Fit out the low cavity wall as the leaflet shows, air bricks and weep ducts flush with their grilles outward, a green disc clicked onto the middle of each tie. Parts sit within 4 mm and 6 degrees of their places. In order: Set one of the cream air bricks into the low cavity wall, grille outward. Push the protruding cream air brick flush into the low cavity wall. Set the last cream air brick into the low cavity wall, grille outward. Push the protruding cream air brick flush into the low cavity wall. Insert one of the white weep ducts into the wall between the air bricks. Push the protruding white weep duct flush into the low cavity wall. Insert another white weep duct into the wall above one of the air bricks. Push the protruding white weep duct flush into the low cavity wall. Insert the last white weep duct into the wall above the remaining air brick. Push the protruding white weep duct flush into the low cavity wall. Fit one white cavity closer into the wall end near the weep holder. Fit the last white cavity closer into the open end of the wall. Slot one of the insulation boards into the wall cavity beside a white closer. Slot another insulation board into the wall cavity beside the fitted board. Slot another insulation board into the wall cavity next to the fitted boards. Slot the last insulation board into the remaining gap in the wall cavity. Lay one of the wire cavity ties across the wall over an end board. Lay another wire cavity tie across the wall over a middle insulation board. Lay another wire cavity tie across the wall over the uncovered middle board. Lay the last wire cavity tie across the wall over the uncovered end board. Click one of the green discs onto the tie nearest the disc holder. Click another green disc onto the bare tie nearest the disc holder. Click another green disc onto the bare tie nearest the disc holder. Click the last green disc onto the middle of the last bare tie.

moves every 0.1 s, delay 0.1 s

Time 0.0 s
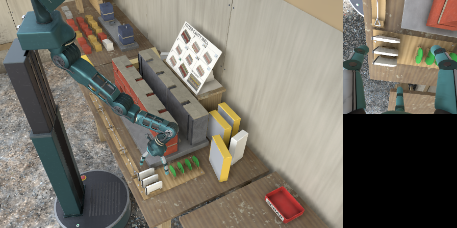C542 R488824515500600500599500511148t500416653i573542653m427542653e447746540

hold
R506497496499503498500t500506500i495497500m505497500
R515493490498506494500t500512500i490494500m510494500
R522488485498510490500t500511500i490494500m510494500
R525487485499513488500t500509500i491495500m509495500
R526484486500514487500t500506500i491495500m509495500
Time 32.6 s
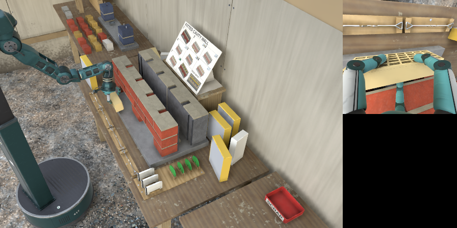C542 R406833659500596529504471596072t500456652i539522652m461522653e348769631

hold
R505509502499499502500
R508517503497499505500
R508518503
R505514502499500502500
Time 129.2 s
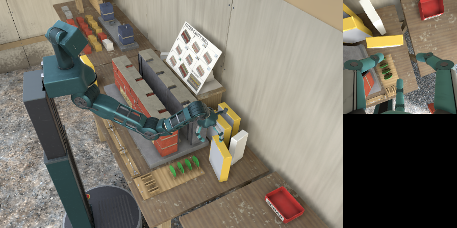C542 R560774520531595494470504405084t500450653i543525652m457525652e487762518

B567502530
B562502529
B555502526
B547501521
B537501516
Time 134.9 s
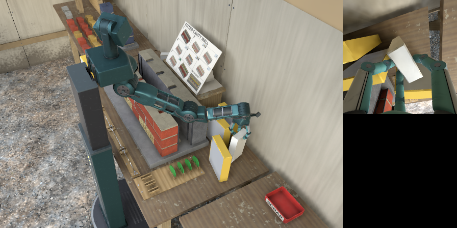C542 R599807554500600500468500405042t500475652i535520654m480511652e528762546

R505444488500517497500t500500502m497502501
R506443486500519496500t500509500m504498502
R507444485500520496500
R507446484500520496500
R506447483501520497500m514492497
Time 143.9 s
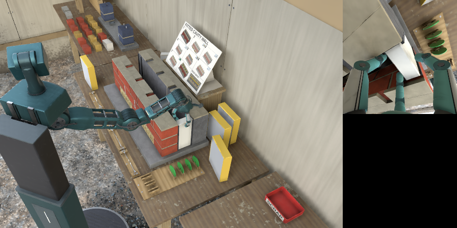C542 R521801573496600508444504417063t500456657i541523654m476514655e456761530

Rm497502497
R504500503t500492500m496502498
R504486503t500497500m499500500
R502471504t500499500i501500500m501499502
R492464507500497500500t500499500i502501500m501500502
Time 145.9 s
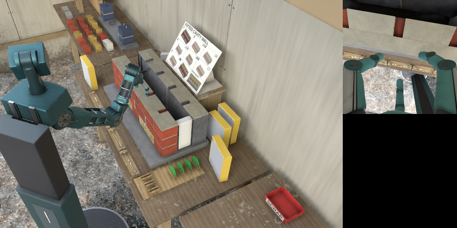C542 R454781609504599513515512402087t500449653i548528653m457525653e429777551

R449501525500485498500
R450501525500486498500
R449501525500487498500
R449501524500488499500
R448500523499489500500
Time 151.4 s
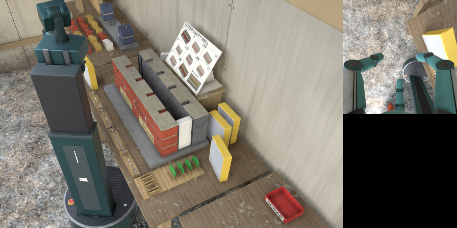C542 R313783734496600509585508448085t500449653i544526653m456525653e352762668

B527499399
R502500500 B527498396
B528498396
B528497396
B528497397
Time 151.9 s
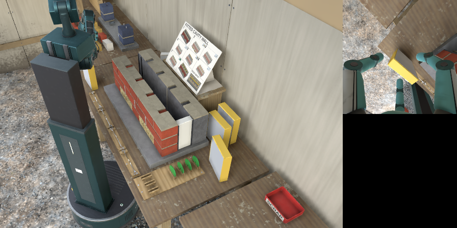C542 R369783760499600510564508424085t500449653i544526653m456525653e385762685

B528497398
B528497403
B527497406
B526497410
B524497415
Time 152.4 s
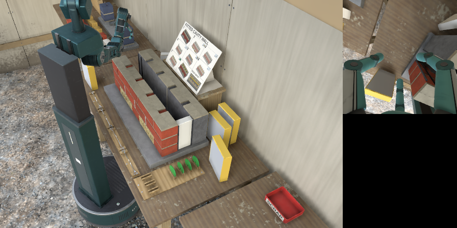C542 R430783767502600509538508408085t500449653i544526653m456525653e422762691

R499499499 B523497422
B521497429
B519497437
R499500500 B517498445
B515498453
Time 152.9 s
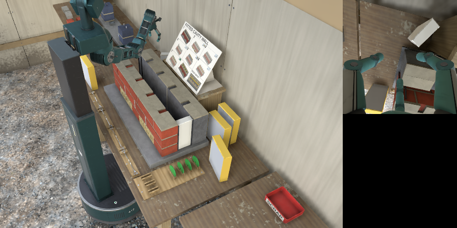C542 R476783759504600509515508401085t500449653i544526653m456525653e450762687

B513498461
R499499500 B510498469
B508498478
R498499501 B505498486
R497500501
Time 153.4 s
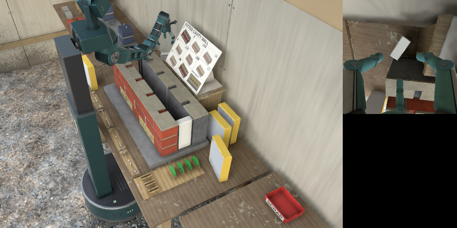C542 R496783753505600508504508400085t500449653i544526653m456525653e463762684

R498500501
hold
hold
hold
hold
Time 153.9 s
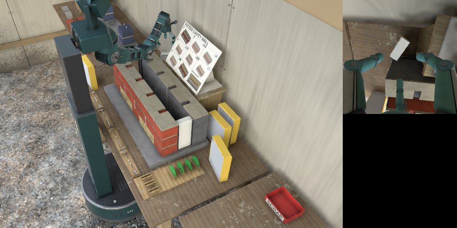C542 R495783753505600508504508400085t500449653i544526653m456525653e462762684

R501512500499501501500 B500500500
R502525501498501501500
R503537501495502503500
R504540501494503504500
R503536501495503503500
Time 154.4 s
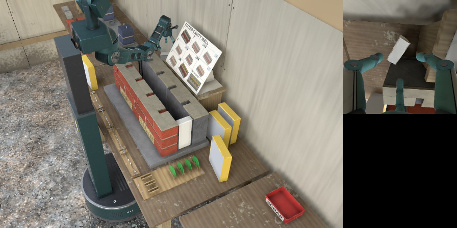C542 R496796753501600502501502400085t500449653i544526653m456525653e462763683

R502528500497502501500
R501515500
hold
hold
hold
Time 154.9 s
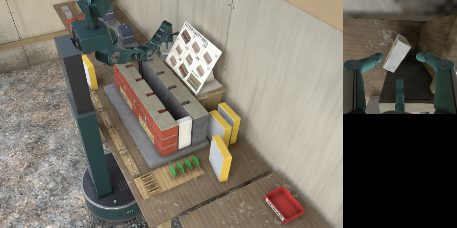C542 R497804753500600499499499400085t500449653i544526653m456525653e462764683

R501511500501501500500
R502522500501501501500
R502524500
R502517500
R500510500
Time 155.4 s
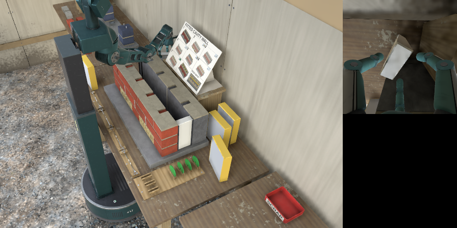C542 R498811754499600500498500400085t500449653i544526653m456525653e462766682

hold
hold
hold
Rt500518500i485491500m515491500
Ri487492501m514492501
Ri487492501m514492501
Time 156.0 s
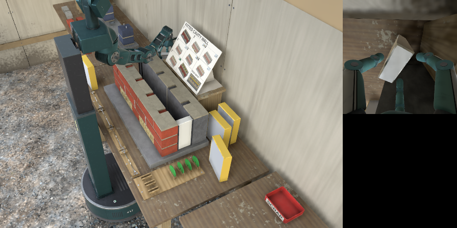C542 R498813753499600500498500400068t500459653i537522653m463521653e461767682

Ri487492500m514492499
Rt500506499i487492500m514492499
Rt500509498i486492499m515491498
Rt500513497i485491497m516491496
Rt500517495i484491495m517490494
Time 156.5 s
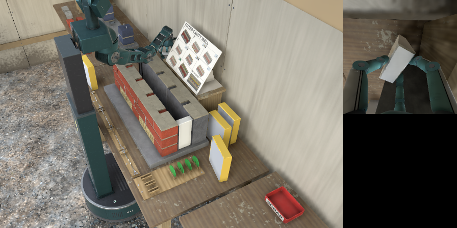C542 R498813753499600500498500400045t500462654i524514655m476514655e462767682

Rt500522492i488492495m514491494
Rt500526490i490493496m511492495
hold
hold
R500488500t500507499
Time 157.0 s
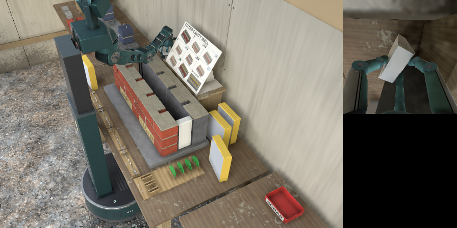C542 R498813753499600500498500400042t500462653i522513655m478513655e461767682

R500475500t500511498
R500464503t500516497
R499461505501499500500t500523494i492495497m508495497
R498456509502497500500t500529491i493495497m507495497
R497455512502496500500t500533488i493495497m507495497
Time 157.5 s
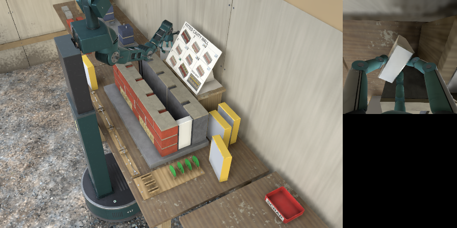C542 R497798755500600501499501400041t500461654i520512655m480512654e463760685

R497455513502496500500
R497457512501497501500
R498462511501497501500
R498469509501498500500
R499482505
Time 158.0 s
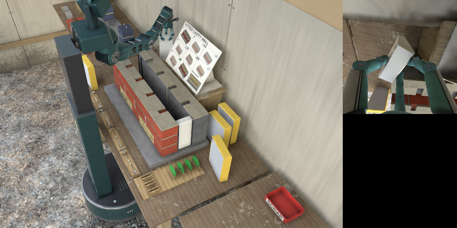C542 R496777761499600503506504400041t500462654i521512655m480512654e465743690

R499493501
hold
hold
hold
hold
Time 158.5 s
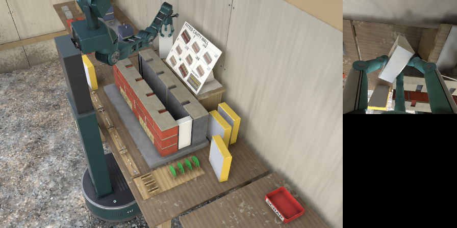C542 R496774762499600504506504400041t500462654i521512655m480512654e465742690

B497500504
B489500514
B477499530
R495497500 B464499545
R492496500 B454498556
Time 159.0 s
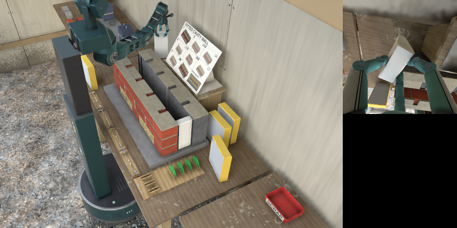C542 R482775765498600504512504401041t500462654i521512655m480512654e457742691

B447497566
B443496573
R500499498 B442496573
B445497569
B450497563
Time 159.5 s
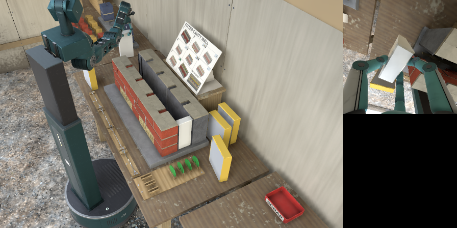C542 R416774763498600503536504407041t500462654i521512655m480512654e414742687

B457498555
B467498542
R504500501 B480499526
hold
R507501503
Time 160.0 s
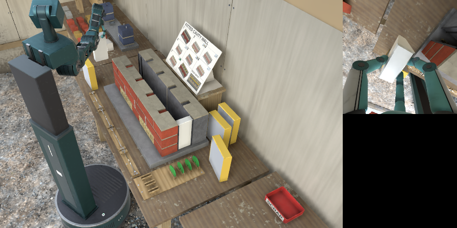C542 R377774754498600503550504413041t500462654i521512655m480512654e382742676

hold
hold
hold
hold
hold
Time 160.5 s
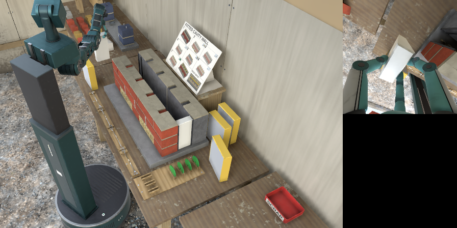C542 R379774755497600503550504413041t500462654i521512655m480512654e383742677

hold
hold
hold
R501498499
R512491500500501500500
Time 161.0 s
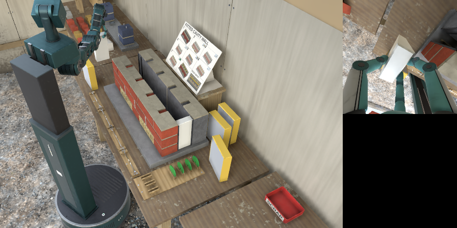C542 R379774755497600503550504413041t500462654i521512655m480512654e383742677

R527484501501503499500
R538475497502507498500
R542470490502510497500
R541465485502512497500
R539464482502513497500
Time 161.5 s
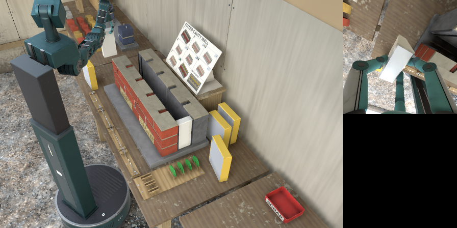C542 R395763753501600505540505409041t500462654i521512655m480512654e389738676

R538464480502511497500
R538464479501507497500
R538464479499501499500
R538465477497496501500
R540471475497492502500
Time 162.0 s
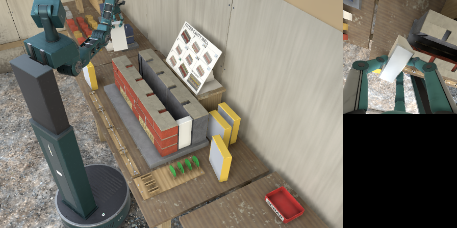C542 R417743741504600506531504405041t500462654i521512655m480512654e403729674

R542478473497490503500
R545489473496489503500
R544499475496490502500
R534511481498494501500
R521517489499497501500
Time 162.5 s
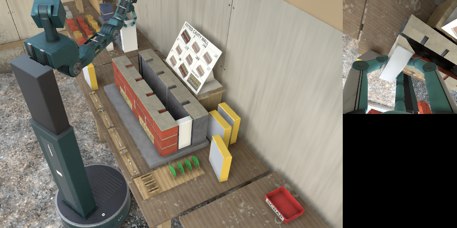C542 R437738729500600501545500411041t500462654i521512655m480512654e416719668

R508514495
hold
hold
hold
hold
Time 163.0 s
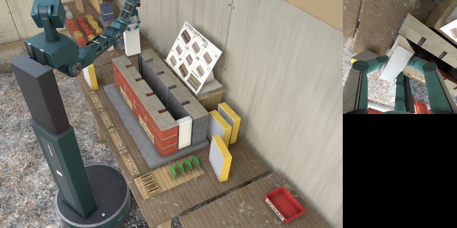C542 R440743727500600500547500411041t500462654i521512655m480512654e420723666

R501499500
R501504501
R501512501
R500518501500499500500
R500519501
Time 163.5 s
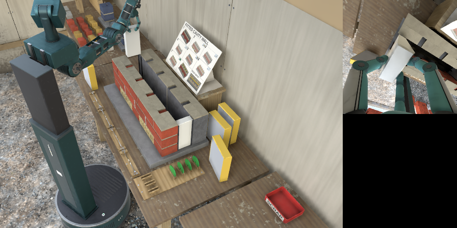C542 R441747728500600500547500412041t500462654i521512655m480512654e420726666

R500523500
R500529500
R500537500
R500544500
R500549500
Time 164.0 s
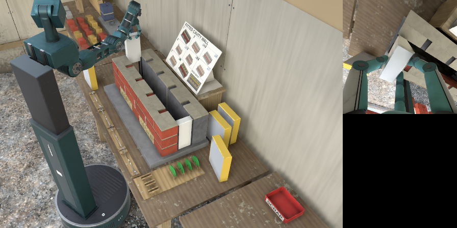C542 R441764728500600500547500412041t500462654i521512655m480512654e419741664

R500550500
R500549500
R500550499
R500547499
R500544500
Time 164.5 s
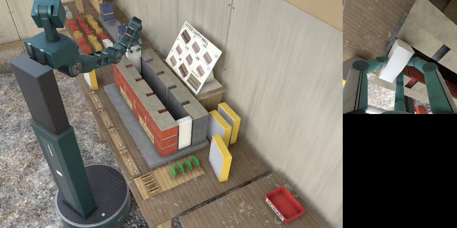C542 R441790728500600500547500412041t500462654i521512655m480512654e417757660

R500536500
R500527500
R500515500
R500507500
R500501500
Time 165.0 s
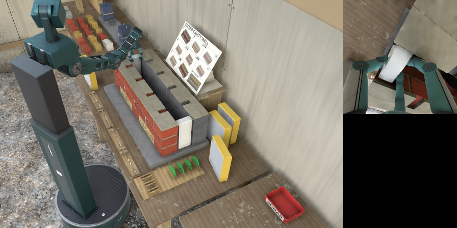C542 R441803728500600500547500412041t500462654i521512655m480512654e416762658

hold
R500500500
Rt500481499i503502500m494503500
Rt500476498i505503500m491505500
Rt500475497i506503500m488507500
Rt500489499i505503501m495503501
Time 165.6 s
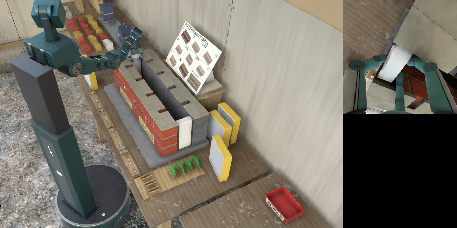C542 R441803728499600500547500412058t500444653i523513654m474515654e416763658

Rt500505501m500500501
Rt500510502i505503503m502499502
Rt500509501i504502502m505497501
Ri502501502m506496501
Ri498499500m502499499
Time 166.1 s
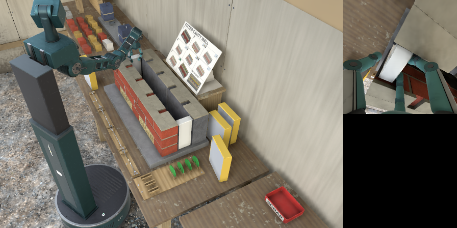C542 R440803728500600500547500412056t500447653i525515656m476514655e415763658

Ri496497498
Ri494496497m498501497
Ri494496496m497502497
Ri495497496m498501499
R499491500t500510499i518511497m487508499
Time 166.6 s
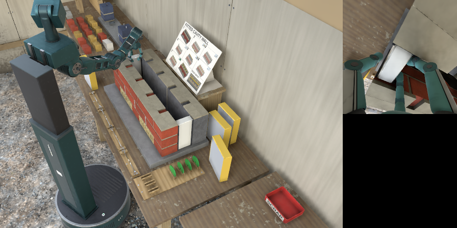C542 R441803728500600500547500412052t500448653i520512654m476514652e416763658

R499476500t500504499i528516497m483510500
R494465501t500497500i534519497m482511500
R484463502500499500500t500494500m485509500
R469470503501498499500i505503501m493504500
R455479504502496499500i495497502
